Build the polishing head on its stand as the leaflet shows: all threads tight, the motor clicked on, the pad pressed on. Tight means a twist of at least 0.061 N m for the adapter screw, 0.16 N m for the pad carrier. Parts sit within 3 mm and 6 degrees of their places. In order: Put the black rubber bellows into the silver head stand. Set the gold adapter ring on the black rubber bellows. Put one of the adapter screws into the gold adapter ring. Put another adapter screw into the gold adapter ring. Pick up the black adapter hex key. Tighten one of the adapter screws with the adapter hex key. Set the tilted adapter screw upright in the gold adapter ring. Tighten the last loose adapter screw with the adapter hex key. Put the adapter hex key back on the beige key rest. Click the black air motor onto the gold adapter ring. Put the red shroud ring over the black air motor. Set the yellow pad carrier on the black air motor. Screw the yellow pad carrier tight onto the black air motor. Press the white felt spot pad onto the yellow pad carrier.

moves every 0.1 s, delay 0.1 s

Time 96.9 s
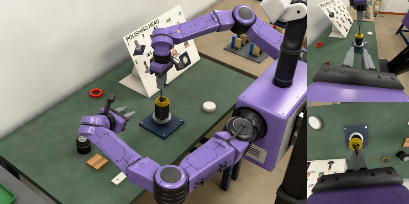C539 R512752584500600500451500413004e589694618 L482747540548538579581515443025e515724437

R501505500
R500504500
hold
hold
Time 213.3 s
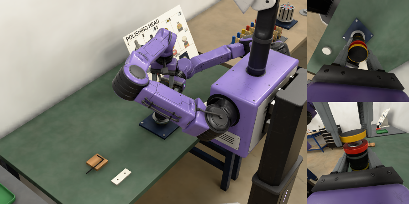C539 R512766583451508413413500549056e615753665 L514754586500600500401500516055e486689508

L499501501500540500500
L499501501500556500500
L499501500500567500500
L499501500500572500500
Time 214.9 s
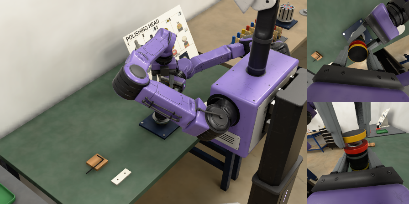C539 R512766583451508413413500549056e615752665 L514754586500600500599500489055e486688508

L499501500500574500500
L499501500500574500500
L499501500500574500500
L499501500500575500500
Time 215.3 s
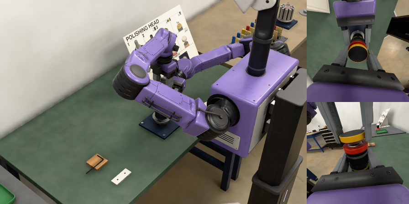C539 R512766583451508413413500549056e615752665 L514754586500600500555500417055e486688508

L499501500500575500500
L499501500500574500500
L499501500500574500500
L499501500500574500500
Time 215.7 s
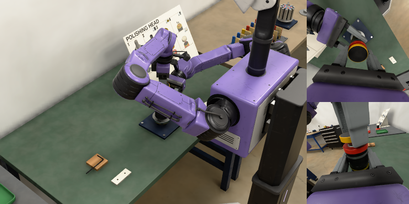C539 R512766583451508413413500549056e615752665 L514754586500600500472500404055e486688508

L499501500500569500500
L499501500500560500500
L499501501500543500500
L499500501500525500500
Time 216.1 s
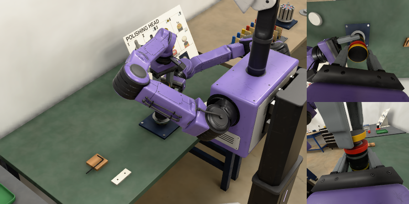C539 R512766583451508413413500549056e615752665 L514754586500600500416500446055e486688508

hold
hold
hold
hold
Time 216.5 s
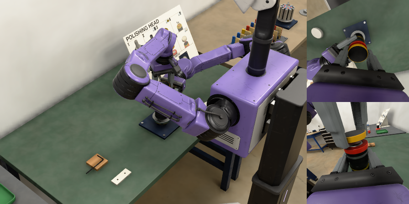C539 R512766583451508413413500549056e615753665 L514754586500600500406500465055e486688508

L499500501501499500513
hold
hold
L500501500500500500500
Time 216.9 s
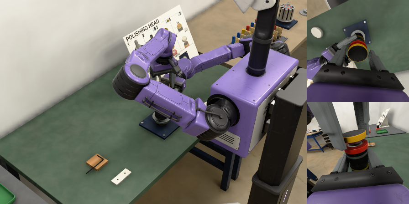C539 R512766583451508413413500549056e615753665 L514754587500600501406500465068e486688508

L500500500500492500500
L500500500500478500500
L499500500500460500500
L499500500500444500500
L499500500500433499500
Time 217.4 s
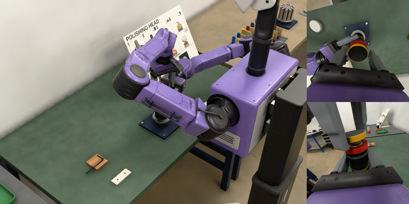C539 R512766583451508413413500549056e615753665 L514755587500600501420500440068e486688508

L500500500500428499500
L500500500500426499500
L500501500500426500500
L500501500500426500500
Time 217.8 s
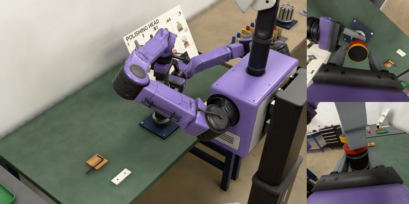C539 R512766583451508413413500549056e615753665 L514754586500600500481500402068e486688508

L500500500500426500500
L500500500500426500500
L499500500500426500500
L499500500500426500500
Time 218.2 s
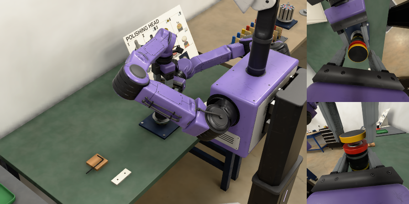C539 R512766583451508413413500549056e615753665 L514755586500600500571500430068e486688508

L499500500500426500500
L500500500500426500500
L500500500500426500500
L500500500500426500500
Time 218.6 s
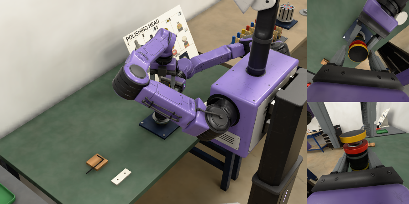C539 R512766583451508413413500549056e615753665 L514755586500600500600500498068e486688508

L500500500500426500500
L499500500500426500500
L499501501500426500500
L499501501500426500500
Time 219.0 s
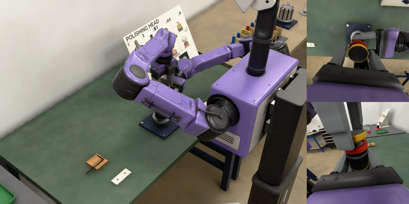C539 R512766583451508413413500549056e615753665 L514754586500600500566500575068e486688508

L500500500500426500500
L500500500500426500500
L500500500500426500500
L500500500500426500500
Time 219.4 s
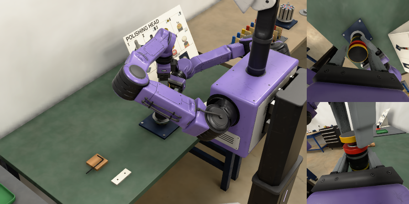C539 R512766583451508413413500549056e615753665 L514755586500600500485500599068e486689508

L500500500500426500500
L500500500500431500500
L499500500500440500500
L499500500500457499484
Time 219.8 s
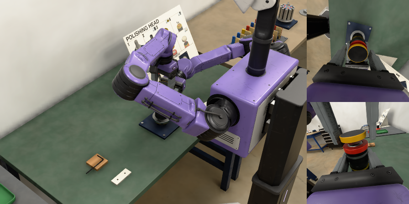C539 R512766583451508413413500549056e615753665 L514755586500600500411499545068e486689508

L499500500500475499500
hold
hold
L499500501500508500496
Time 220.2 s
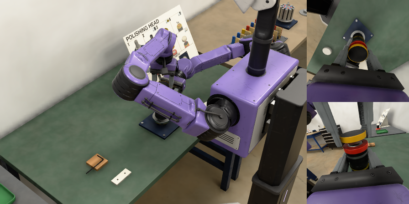C539 R512766583451508413413500549056e615753665 L514754586500600500401500516055e486689508

L499500501500522500500
L499501501500541500500
L499500500500557500500
L499500500500568500500
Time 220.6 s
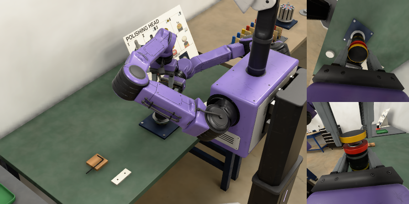C539 R512766583451508413413500549056e615753665 L514754586500600500407500536055e486689508

L499501500500573500500
L499501500500574500500
L499501500500574500500
L499501500500574500500
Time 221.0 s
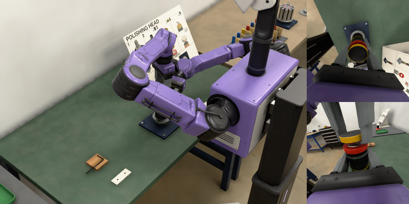C539 R512766583451508413413500549056e615753665 L514755586500600500473500596055e486689508

L499501500500574500500
L499501500500574500500
L499501500500574500500
L499501500500574501500
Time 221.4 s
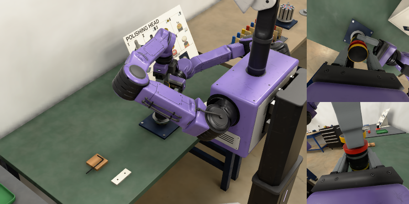C539 R512766583451508413413500549056e615753665 L514755586500600500547500588055e486689508

L499501500500574501500
L499501500500574500500
L499501500500574500500
L499501500500574500500
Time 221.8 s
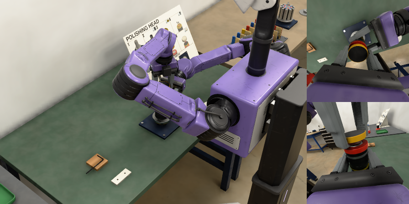C539 R512766583451508413413500549056e615753665 L514755587500600500599500511055e486688508

L499500500500574500500
L499500500500575500500
L499500500500575500500
L499500500500574500500
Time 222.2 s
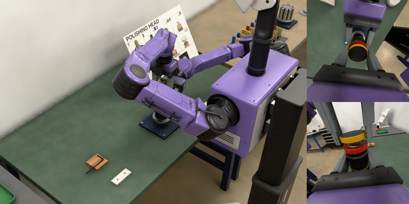C539 R512766583451508413413500549056e615753665 L514755586500600500579500439055e486688508

L499500500500574500500
L499501500500574500500
L499501500501574500500
L499501500500574500500
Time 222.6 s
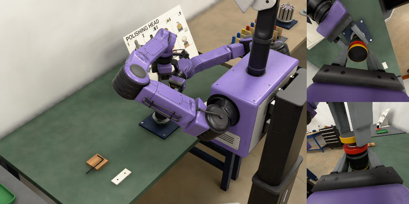C539 R512766583451508413413500549056e615753665 L514755586500600500493500400055e486688508

L499501500500574500500
L499500500500569500500
L499500500501560500500
L499500501500543500500
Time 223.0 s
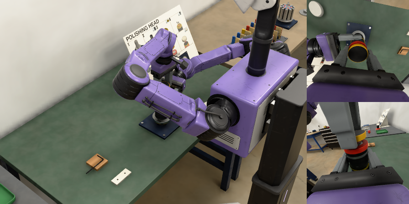C539 R512766583451508413413500549056e615753665 L514755586500600500421500439055e486688508

L499500501500525500500
hold
hold
hold
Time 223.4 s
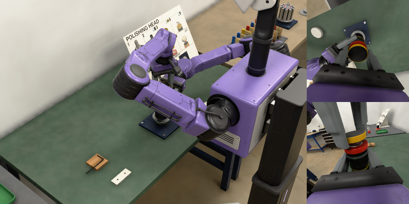C539 R512766583451508413413500549056e616753665 L514755586500600500406500465055e486688508

hold
L499500501501499500513
hold
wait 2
L499500501500500500500
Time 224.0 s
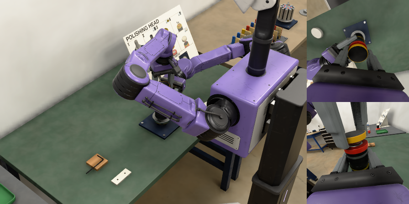C539 R512766583451508413413500549056e615753665 L514755586500600500406500465055e486688508

hold
hold
hold
L500500500500492500500
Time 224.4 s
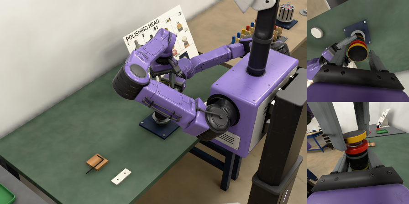C539 R512766583451508413413500549056e616753665 L514755587500600500406500465068e486688508

L500500500500478500500
L500500500500460500500
L500500500500443500500
L500501500500433500500
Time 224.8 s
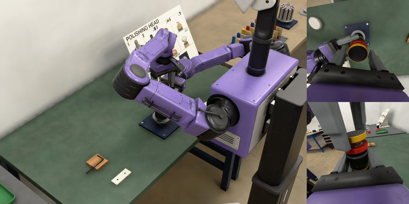C539 R512766583451508413413500549056e616753665 L514755587500600500420500440068e486688508

L499501500500428500500
L499501500500426500500
L499500500500426500500
L500500500501426500500
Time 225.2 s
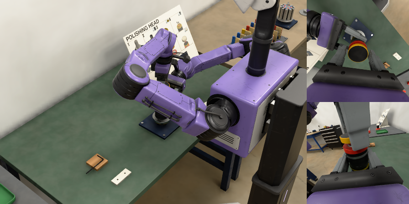C539 R512766583451508413413500549056e616753665 L514755587500600500492500400068e486688508

L500500500501426500500
L500500500501426500500
L500500500500426499500
L500500500500426499500
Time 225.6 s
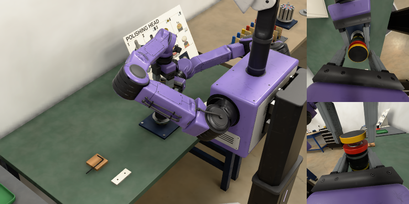C539 R512766583451508413413500549056e616753665 L514755586500600500578500437068e486688508

L499500500500426500500
L499500500500426500500
L499500500500426500500
L500500500500426500500
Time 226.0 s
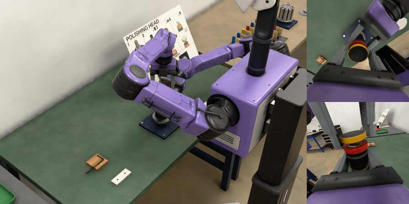C539 R512766583451508413413500549056e616753665 L514755586500600500600500509068e486688508

L500500500500426500500
L500500500500425500500
L500500500500425500500
L500500500500426500500
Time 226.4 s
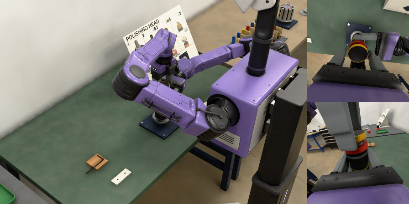C539 R512766583451508413413500549056e616753665 L514755586500600501548500588068e486689508

L500500500500426500500
L499500500500426500500
L499501500500426500500
L499501501500426499500
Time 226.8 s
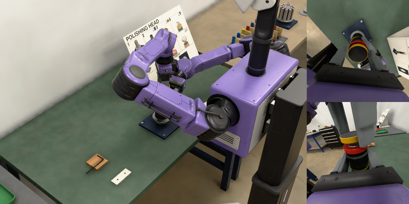C539 R512766583451508413413500549056e616753665 L514755586500600500474499597068e486689508

L500500501500426499500
L500500500500431499500
L500500500500440500500
L500500500500457500483
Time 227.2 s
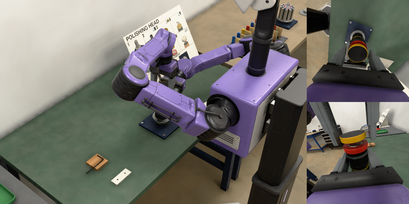C539 R512766583451508413413500549056e616753665 L514755586500600500410500545068e486689508

L500500500500476500500
hold
hold
L499500500500507500500
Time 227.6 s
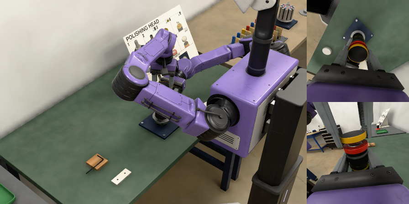C539 R512766583451508413413500549056e616753665 L514755586500600501401500517055e486689508

L499500500500521500495
L499500500500540500500
L499500500500557500500
L499500500500567500500
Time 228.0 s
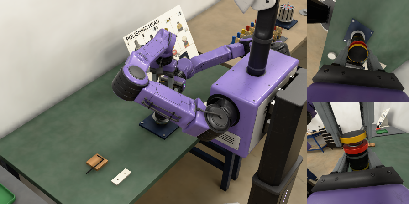C539 R512766583451508413413500549056e615753665 L514755586500600501410500544055e486689508

L499500500500572500500
L499500500500573500500
L499500500500574501500
L499500500500574501500
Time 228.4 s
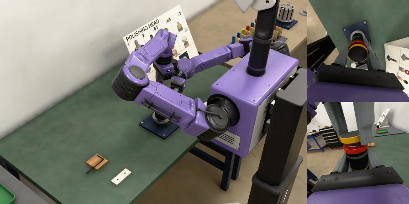C539 R512766583451508413413500549056e615753665 L514755586500600500472500596055e486689508

L499500500500575501500
L499500500500574500500
L499500500500574500500
L499500500500574500500
